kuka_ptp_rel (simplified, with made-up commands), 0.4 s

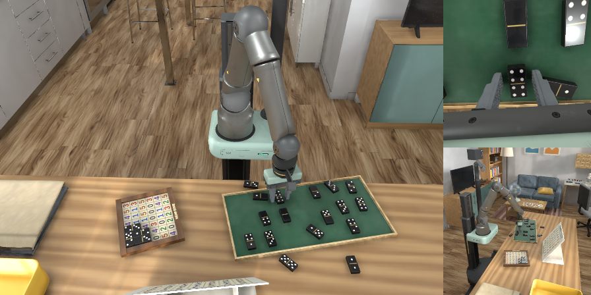R joints -15 20 10 126 -6 34 13, 404 161 27, 0 0 -100, 28 -96 0, 41. Torso joints 410. Base. Camera 1161 41 912, -75 -7 -66, -7 100 -3

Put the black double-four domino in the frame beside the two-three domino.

PTP_REL {A1 -0.03, A2 0.08, A3 0.00, A4 0.02, A5 -0.03, A6 -0.09, A7 0.05}
GRIP(16.1)
